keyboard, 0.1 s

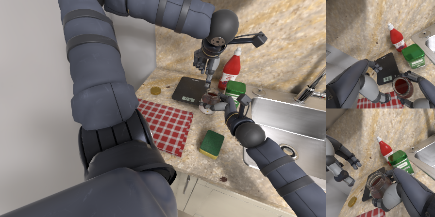R 180 391 444, -68 33 66, 70 0 72, 55, tips 15 13 124, 20 82 125, 4 84 125, -13 86 121, -28 83 109. L 159 298 466, -1 100 0, -13 0 -99, 75, tips 15 -2 124, 24 -92 125, 6 -92 125, -10 -40 66, -21 -39 60. Camera 490, 0 70 71, 100 0 0

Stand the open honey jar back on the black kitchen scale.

R> x15 L> d6 r2 s7 e2 x1
